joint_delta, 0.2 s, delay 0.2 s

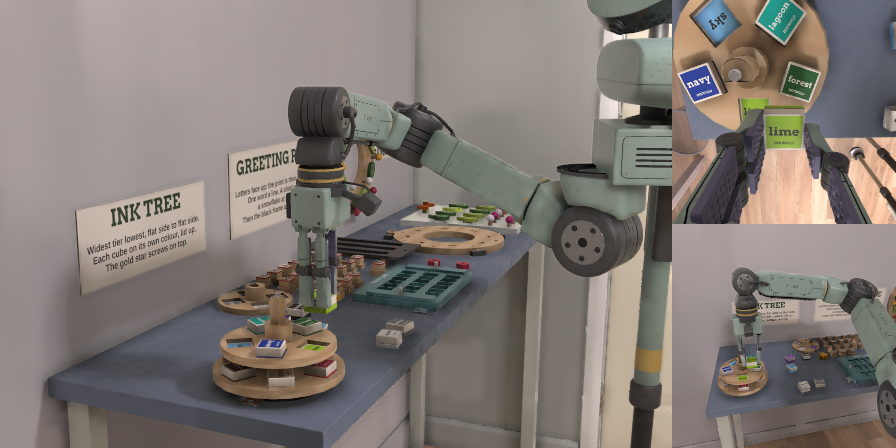R joints 31 112 -76 106 -64 98 -84, 625 200 134, -1 -1 -100, -29 -96 1, 33. Torso joints 560. Camera 445 1316 450, 14 -97 -19, -99 -14 0

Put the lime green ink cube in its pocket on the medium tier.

R449489466482475474514484
